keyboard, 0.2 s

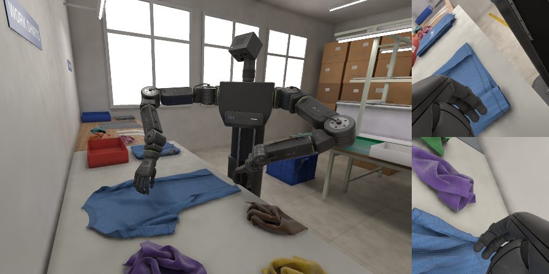R -212 391 709, -1 100 0, -18 0 -98, 34, tips 12 16 104, 18 63 105, 3 63 105, -11 63 102, -23 65 92. L 191 441 870, 0 100 0, 57 0 -82, 35, tips 13 -15 104, 18 -64 106, 3 -63 105, -11 -64 103, -23 -66 92. Base. Camera 514, 1 24 97, 100 -3 0

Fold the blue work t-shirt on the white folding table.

R> d6 f3 s5 q1 x1 L> f1 w7 q3 j1
